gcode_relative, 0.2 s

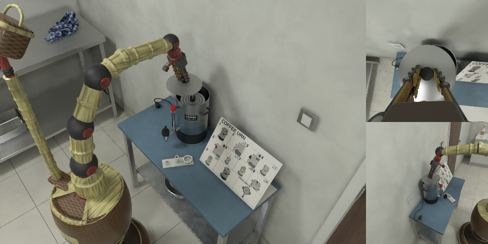R 701 -103 427, 33 -5 -94, -15 -99 0, 36. Base. Camera -474 -905 1557, 57 39 -72, 57 -82 0

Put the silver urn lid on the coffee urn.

G91 G1 X13.2 Y-29.5 Z-18.7 A0.3 B-0.3 C-2.3 S27.0
